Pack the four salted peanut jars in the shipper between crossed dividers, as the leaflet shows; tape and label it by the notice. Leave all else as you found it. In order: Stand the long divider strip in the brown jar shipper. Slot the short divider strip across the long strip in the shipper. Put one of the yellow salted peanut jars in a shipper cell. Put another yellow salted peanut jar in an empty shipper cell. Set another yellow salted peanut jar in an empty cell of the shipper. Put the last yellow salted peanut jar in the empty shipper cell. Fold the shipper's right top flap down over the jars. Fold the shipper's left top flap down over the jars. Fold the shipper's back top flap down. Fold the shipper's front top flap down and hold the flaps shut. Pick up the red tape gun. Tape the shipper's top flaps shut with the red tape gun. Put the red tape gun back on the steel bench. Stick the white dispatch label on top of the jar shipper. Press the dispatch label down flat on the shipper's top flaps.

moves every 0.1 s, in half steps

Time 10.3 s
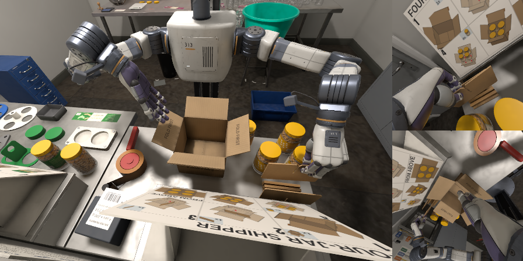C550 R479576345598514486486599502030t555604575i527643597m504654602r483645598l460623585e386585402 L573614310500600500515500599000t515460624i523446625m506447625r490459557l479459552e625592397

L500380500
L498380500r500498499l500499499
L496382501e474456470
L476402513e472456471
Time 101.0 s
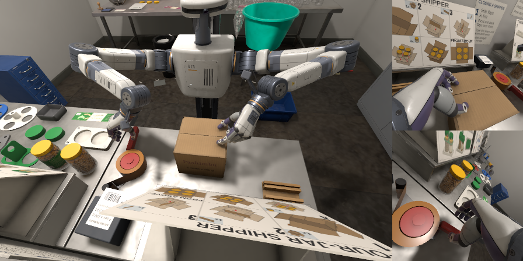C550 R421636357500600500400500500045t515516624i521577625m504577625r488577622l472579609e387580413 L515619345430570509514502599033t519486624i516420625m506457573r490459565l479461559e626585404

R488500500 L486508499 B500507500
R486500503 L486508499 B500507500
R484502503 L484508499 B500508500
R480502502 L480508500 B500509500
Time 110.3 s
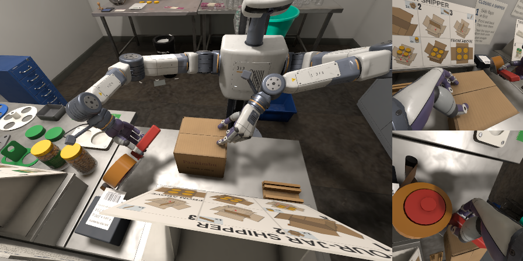C550 R444628335576549457480581555016t517533623i520564626m504563625r488562622l473560609e426596422 L515619345430570509514502599035t518488624i516419625m506457573r490459565l479461559e633568368

R502478475494530477500
R495476474492532479500
R493474473492532481500
R493474475492532481500t496527488
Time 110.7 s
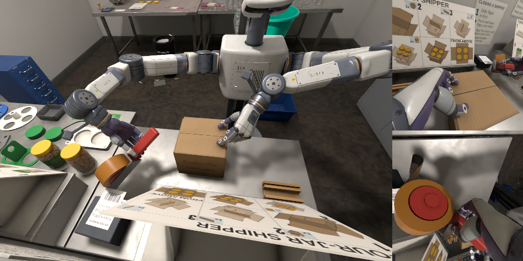C550 R443622329570533437508584553015t517534623i520566626m504564625r488561622l473560609e425598425 L515619345430570509514502599035t518488624i516418625m506457573r490459565l479461559e633569368

R493474473492532479500
R493474475492532479500e493500520
R493474473491532481500
R493474473491532481500t495526488i500477491m500492496
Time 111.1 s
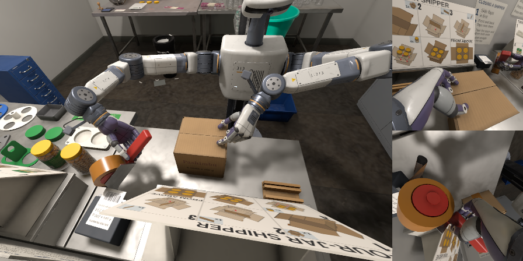C550 R441617322557520420532584544015t518535623i520567626m504564625r488560622l473560609e423599428 L515619345430570509514502599035t518488624i516418625m506457573r490459565l479461559e634569368

R493474473492532481500 L498506498
R495474474492532481500t493525489i501476491
R498470476491532481500
R501468486492530481500
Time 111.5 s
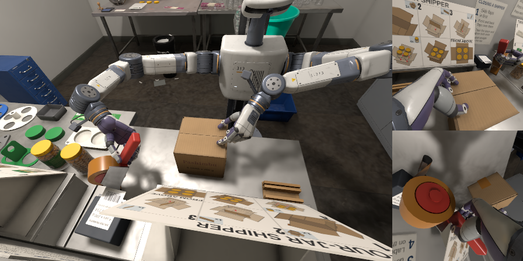C550 R440611317539509408552580530015t519535623i520567626m504563625r488559621l473560609e422600432 L515619345430570509514502599036t518488624i516418625m506457573r490459565l479461559e634569368

R511466506496528476500
R522464531497526474500t491525489
R531460549499522472500
R535458559501522469500
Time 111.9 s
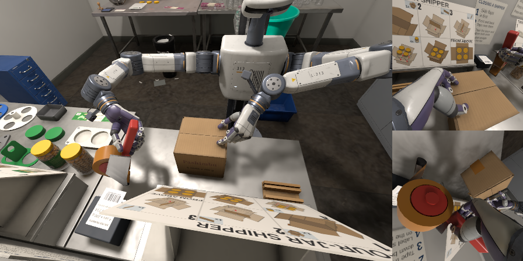C550 R444603323523502403571568518015t518534623i521566626m504563625r488560621l473560609e419602442 L515619345430570509514502599036t518488624i516419625m506457573r490459565l479461559e634569368

R536458563501522469500
R538458562501520469500t491525488
R538456562501520469500
R537458560502520469500
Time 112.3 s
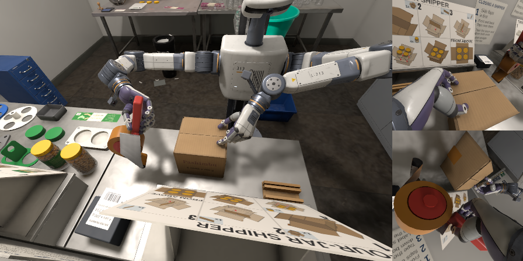C550 R451594336507500400587549506016t517534623i521566626m504563625r488561622l473560609e418607456 L515619345430570509514502599036t518488624i516419625m506457573r490459565l479461559e634569368

R535456561502522469500
R535458559502520469500
R532460555501518473500
R529468546502516477500
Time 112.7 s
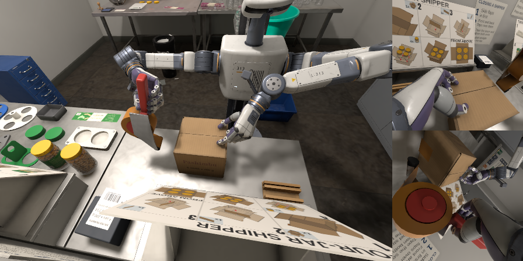C550 R457586348493501400595530494016t516533623i521565625m504563624r488561622l473560609e418612465 L515619345430570509514502599036t518488624i516419625m506457573r490459565l479461559e634569368

R518478529501510486500
R508490511501504494500t492527488i499479492
hold
R500500498500500500500
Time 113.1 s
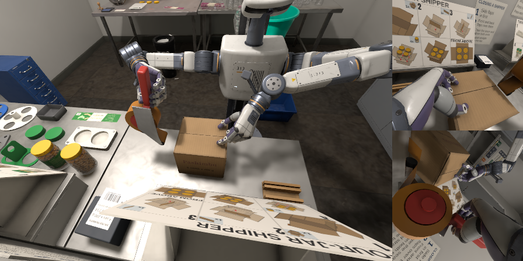C550 R459584350490502401596525491016t515533623i520564625m504563624r487561622l473561609e419613468 L515619345430570509514502599036t518488624i516418625m506457573r490459565l479461559e634569368

hold
R500500500
hold
R514506497500502498500
R539518493497506492500
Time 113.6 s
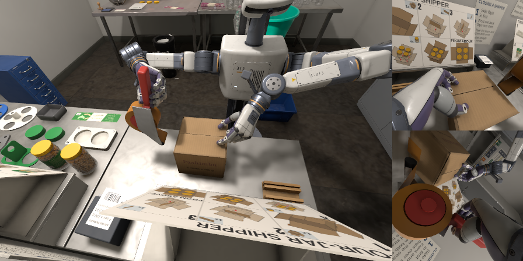C550 R459585350489502401596525490016t514532623i520564625m504563624r487562622l473561609e419613468 L515619345430570509514502599036t518488624i516418625m506457573r490459565l479461559e634569368

R553522492496508489500
R552516493496508487500m501493498l500499500
R536508496495508483500
R522504498493512475500
